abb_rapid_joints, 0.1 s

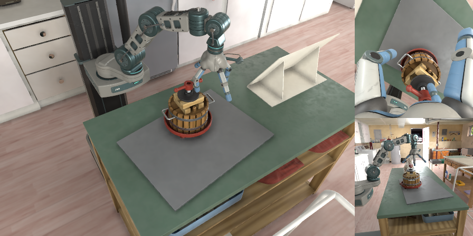R joints -25 0 30 55 -3 95 122, 609 262 1102, 0 -1 -100, -7 -100 1, 116, tips 0 -68 158, 124 0 138, 0 67 158, -124 0 138. Torso joints 582. Base. Camera 1322 -326 1832, -60 36 -71, 52 86 -1
MoveAbsJ [-25.3,0.1,29.7,55.4,-3.1,95.3,122.5], vmax, fine, tool0;
g_MoveTo 115.6;
Set_thumb [0.0,-68.0,157.8];
Set_index [123.7,0.0,138.3];
Set_middle [0.0,66.6,157.5];
Set_ring [-123.5,0.0,138.3];
Set_torso [582.0];
Set_base [0.0,0.0,0.0];

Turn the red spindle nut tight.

MoveAbsJ [-21.8,0.4,18.5,71.9,-3.5,89.6,114.1], vmax, fine, tool0;
g_MoveTo 118.6;
Set_thumb [0.0,-68.6,157.8];
Set_index [124.1,0.0,138.0];
Set_middle [0.0,69.4,157.8];
Set_ring [-124.1,0.0,137.8];
